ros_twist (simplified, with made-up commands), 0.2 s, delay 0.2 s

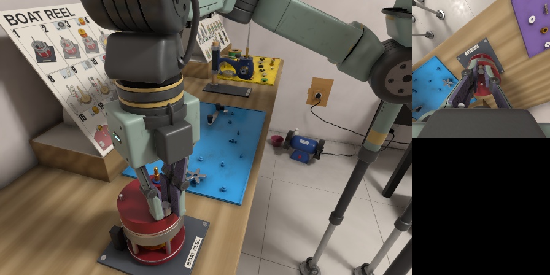R 653 291 136, 0 0 -100, 73 68 0, 12. Camera 586 512 387, 5 -84 -55, -100 -6 1

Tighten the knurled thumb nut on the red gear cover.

twist: {linear: {x: 0.001, y: -0.001, z: 0.000}, angular: {x: 0.01, y: 0.00, z: -1.07}}
gripper: {position: 0.000}
